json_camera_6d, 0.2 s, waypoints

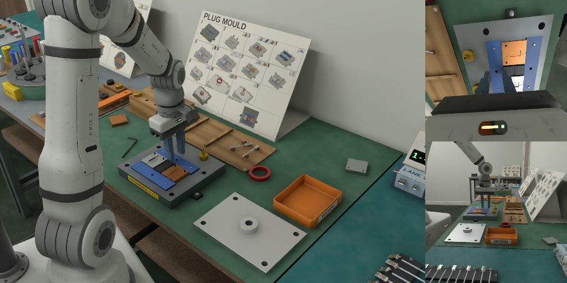R -96 27 1160, 4 83 56, -69 43 -58, 27. Camera 729, -4 -83 -56
{"arm": {"position": [-0.096, 0.027, 1.160], "rotation": [0.718, 0.365, -0.593, -0.695, 0.428, -0.578], "gripper": 0.027}}

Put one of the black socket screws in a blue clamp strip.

{"arm": {"position": [-0.101, -0.009, 1.170], "rotation": [0.743, 0.349, -0.572, -0.668, 0.441, -0.599], "gripper": 0.021}}
